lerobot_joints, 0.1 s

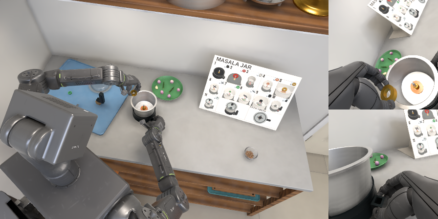R joints 29 5 -64 75 -11 -40 109, 524 131 24, 18 68 -71, 97 -25 0, 16, tips 12 24 104, 20 52 105, 5 52 106, -8 36 47, -18 35 43. L joints 45 60 -57 112 45 -62 41, 524 253 163, -1 1 -100, -99 16 1, 26, tips 13 -20 104, 20 -59 105, 5 -58 105, -8 -35 47, -18 -35 43. Torso joints 798. Base. Camera 43 -269 1082, 45 31 -83, 62 -78 5
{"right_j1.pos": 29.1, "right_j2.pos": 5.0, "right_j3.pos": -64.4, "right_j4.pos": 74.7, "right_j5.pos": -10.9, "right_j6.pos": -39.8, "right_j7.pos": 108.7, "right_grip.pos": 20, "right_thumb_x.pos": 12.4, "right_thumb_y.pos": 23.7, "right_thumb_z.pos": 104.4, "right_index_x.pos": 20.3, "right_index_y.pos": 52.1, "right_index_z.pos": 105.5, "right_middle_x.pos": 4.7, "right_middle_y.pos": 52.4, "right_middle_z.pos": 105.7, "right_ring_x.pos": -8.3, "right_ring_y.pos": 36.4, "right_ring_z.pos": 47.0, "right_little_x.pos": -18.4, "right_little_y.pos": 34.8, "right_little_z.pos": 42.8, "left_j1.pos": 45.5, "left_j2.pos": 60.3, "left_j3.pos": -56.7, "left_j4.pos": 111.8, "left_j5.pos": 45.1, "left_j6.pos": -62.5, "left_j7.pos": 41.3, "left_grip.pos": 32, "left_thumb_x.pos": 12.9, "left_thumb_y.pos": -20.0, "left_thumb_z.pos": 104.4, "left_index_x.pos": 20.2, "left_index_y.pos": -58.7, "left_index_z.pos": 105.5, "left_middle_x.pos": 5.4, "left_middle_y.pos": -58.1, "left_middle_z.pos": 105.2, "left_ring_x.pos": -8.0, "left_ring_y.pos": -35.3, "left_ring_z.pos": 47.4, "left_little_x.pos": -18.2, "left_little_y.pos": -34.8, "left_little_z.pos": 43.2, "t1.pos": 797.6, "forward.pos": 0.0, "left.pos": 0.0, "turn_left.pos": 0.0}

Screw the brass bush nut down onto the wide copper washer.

{"right_j1.pos": 29.1, "right_j2.pos": 5.1, "right_j3.pos": -64.4, "right_j4.pos": 74.9, "right_j5.pos": -10.8, "right_j6.pos": -39.9, "right_j7.pos": 108.6, "right_grip.pos": 2, "right_thumb_x.pos": 13.8, "right_thumb_y.pos": 42.6, "right_thumb_z.pos": 98.4, "right_index_x.pos": 18.9, "right_index_y.pos": 43.0, "right_index_z.pos": 102.4, "right_middle_x.pos": 4.5, "right_middle_y.pos": 45.3, "right_middle_z.pos": 103.2, "right_ring_x.pos": -8.3, "right_ring_y.pos": 36.6, "right_ring_z.pos": 46.7, "right_little_x.pos": -18.1, "right_little_y.pos": 34.9, "right_little_z.pos": 42.9, "left_j1.pos": 51.0, "left_j2.pos": 50.0, "left_j3.pos": -60.7, "left_j4.pos": 112.3, "left_j5.pos": 32.6, "left_j6.pos": -82.0, "left_j7.pos": 67.9, "left_grip.pos": 14, "left_thumb_x.pos": 13.8, "left_thumb_y.pos": -30.4, "left_thumb_z.pos": 102.3, "left_index_x.pos": 19.5, "left_index_y.pos": -53.3, "left_index_z.pos": 104.3, "left_middle_x.pos": 5.3, "left_middle_y.pos": -53.2, "left_middle_z.pos": 103.8, "left_ring_x.pos": -7.9, "left_ring_y.pos": -34.7, "left_ring_z.pos": 47.9, "left_little_x.pos": -17.7, "left_little_y.pos": -34.1, "left_little_z.pos": 43.7, "t1.pos": 796.7, "forward.pos": 0.0, "left.pos": 0.0, "turn_left.pos": 0.0}
